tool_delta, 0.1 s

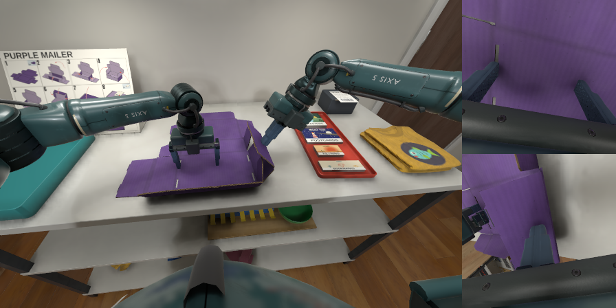R 98 291 381, -47 88 -5, 88 47 10, 0. L -104 378 380, -1 100 3, 99 0 12, 109. Base. Head -6 42. Camera 1193, 0 67 74, 100 0 0

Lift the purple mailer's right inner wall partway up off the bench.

R500473504493499499500 L496498518504498502501
